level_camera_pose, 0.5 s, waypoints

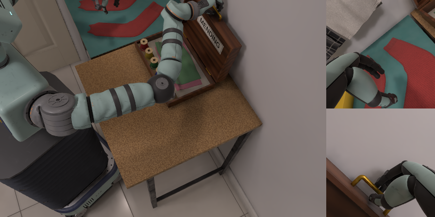R 197 912 861, 56 78 27, 71 -62 34, 9, tips 13 27 104, 18 49 105, 4 48 105. L -233 1067 1017, 1 100 0, -70 1 -71, 44, tips 13 -11 104, 17 -68 105, 3 -68 105. Base. Camera 1189, 0 90 44, 100 0 0
R549728465556578527571438534009t500500500i500500500m500500500 L442767504501600500430501429044t500500500i500500500m500500500 B500500500

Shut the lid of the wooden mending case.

R535726459558576528569435533000t501513496i499490497m500495498
